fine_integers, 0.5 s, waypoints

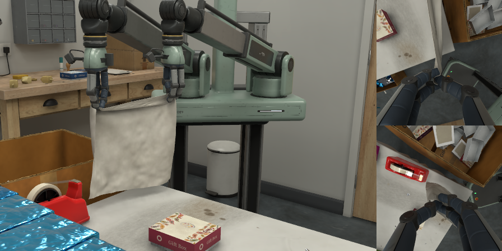R 623 -486 1039, 0 0 -100, -96 29 0, 0, tips 0 -3 144, 12 6 147, -12 3 147. L 514 -276 1039, 0 0 -100, -93 -37 0, 0, tips 0 0 142, 12 -5 147, -12 4 142. Camera 1799 -410 1259, -96 14 -23, 14 99 2
62261,-48552,103872,18736,-25206,0,0,0,-300,14429,1152,575,14695,-1151,251,14688,51355,-27635,103904,26034,-17577,-57,0,0,8,14176,1152,-471,14680,-1151,355,14247

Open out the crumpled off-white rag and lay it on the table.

62354,-48555,103844,18633,-25287,-11,0,0,2745,12221,1152,-2118,13116,-1151,-2317,13053,51363,-27604,103890,26034,-17573,-68,0,0,-2343,12492,1151,2048,13163,-1151,1918,13259
